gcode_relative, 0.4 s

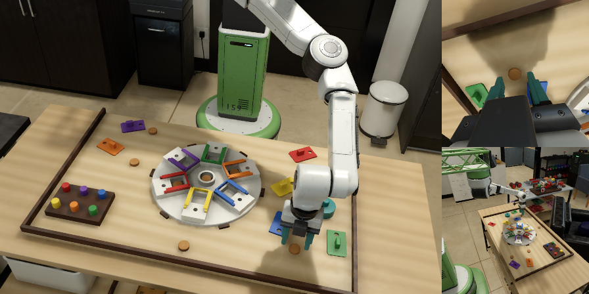R 823 296 55, 0 -1 -100, -6 -100 1, 48. Base. Camera 1524 223 986, -73 -14 -67, -21 98 3

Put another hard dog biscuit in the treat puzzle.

G91 G1 X0.4 Y0.6 Z-3.1
